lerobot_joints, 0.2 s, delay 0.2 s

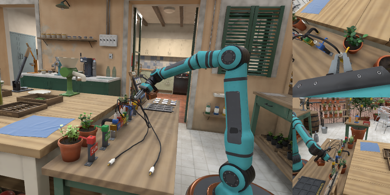R joints 50 6 104 50 69 85, 610 -416 131, 64 35 -69, 45 -89 -3, 12. Camera 581 793 382, -3 -98 -20, -100 2 6
{"j1.pos": 50.5, "j2.pos": 5.7, "j3.pos": 103.6, "j4.pos": 49.7, "j5.pos": 68.8, "j6.pos": 85.2, "grip.pos": 11}

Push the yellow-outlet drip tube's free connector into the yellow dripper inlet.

{"j1.pos": 50.4, "j2.pos": 6.6, "j3.pos": 105.6, "j4.pos": 50.5, "j5.pos": 67.0, "j6.pos": 83.0, "grip.pos": 0}
